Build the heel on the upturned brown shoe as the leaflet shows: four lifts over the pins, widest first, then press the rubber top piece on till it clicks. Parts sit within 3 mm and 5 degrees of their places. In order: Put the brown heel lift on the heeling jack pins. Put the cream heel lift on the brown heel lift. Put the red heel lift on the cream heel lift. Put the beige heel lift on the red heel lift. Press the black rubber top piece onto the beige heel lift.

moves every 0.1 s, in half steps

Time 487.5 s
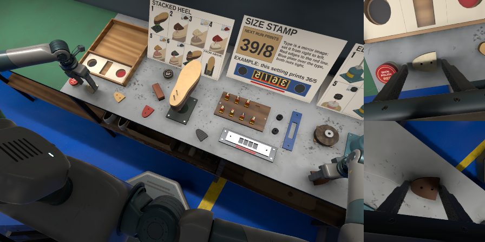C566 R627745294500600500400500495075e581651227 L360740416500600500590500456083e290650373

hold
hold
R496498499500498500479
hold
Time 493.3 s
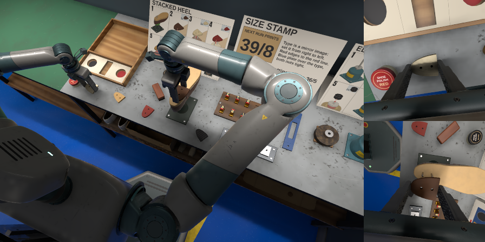C566 R484692370500600500542500591065e553620322 L360746416500600500590500456063e291652374

R470506509
R477504507
R486504504
R493508502
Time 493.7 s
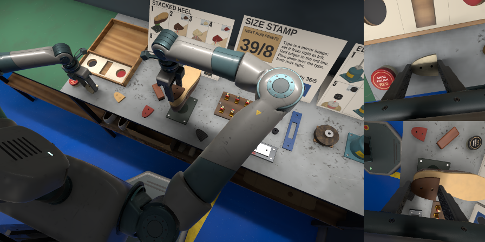C566 R479693372500600499542501591065e550621325 L360746416500600500590500456063e291652374

R498512499
R501520498
R501528496
R503532497
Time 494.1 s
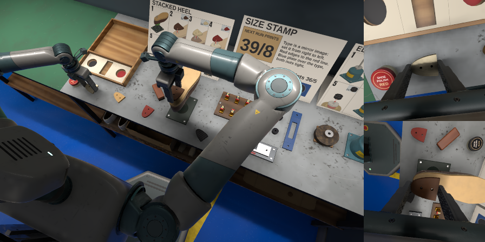C566 R479696372499600500542501591065e550623326 L360746416500600500590500456063e291652374

R503534497
R503534497
R503534497
R503526497
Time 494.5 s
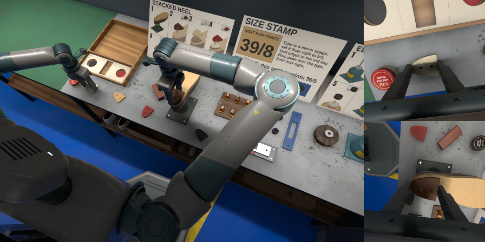C566 R479702372499600500542501591065e551626327 L360746416500600500590500456063e291652374

R503518497
R503510497
hold
hold
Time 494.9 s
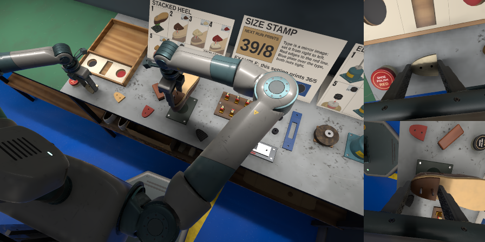C566 R479704372499600500542500591065e551628327 L360746416500600500590500456063e291652374

R503500497501500498515 L503476497500490500500
L506450495502480501500
R503494497 L519412491502468501500
R504486495 L532388485500460500500
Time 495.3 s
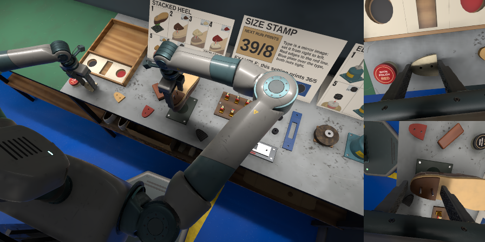C566 R479704372500600500542500591080e551628327 L361739416500600501593500464063e290650373

R512472489500502500500 L555374477500454500500e525456520
R527462481500504500500 L575372469498450499500e539448531
R557462465500506500500e541478448 L595378463500450500500e560442544
R587472449500508500500e562484421 L608388456497450501500
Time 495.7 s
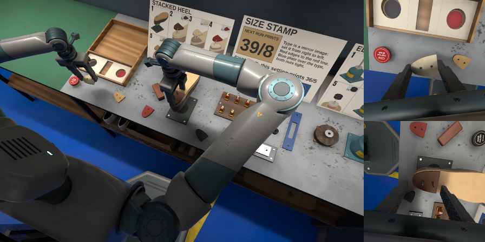C566 R483699370500600500543500590080e554625323 L372719412500600501600500491063e295642377

R613488432500510500500 L620400451499450502500
R628502425500510500500 L627410449498450499500
R634514420500510500500 L634420447500450500500
R634522420500510500500 L636428448498450499500e617442555
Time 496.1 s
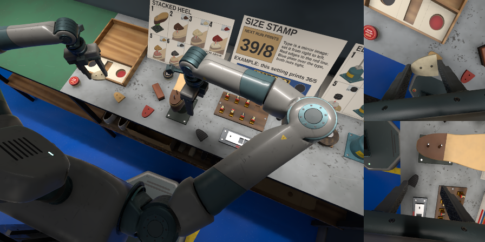C566 R503699359500600500548500588080e568626304 L392704404500600501598500520063e309633386

R632530419498510499500 L638436446500450500500e629436550
R631534421498510499500 L642442446500450500500e635436544
R621534428498510499500 L645450444501450498500e641444537
R608532435 L646458443501450498500e648448529
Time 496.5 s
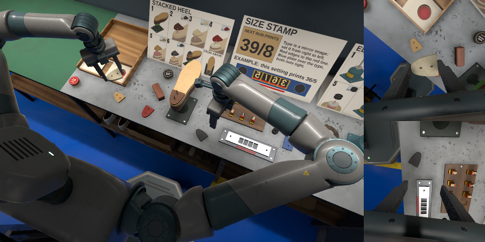C566 R524704346499600500553500585080e579633281 L416694396499600501588501547063e332622394

R583528448501504498500 L646464443499450497500e650454521
R560522462 L646470443499450497500e656452511
R534512477 L647476443499450497500
L647482443501450498500
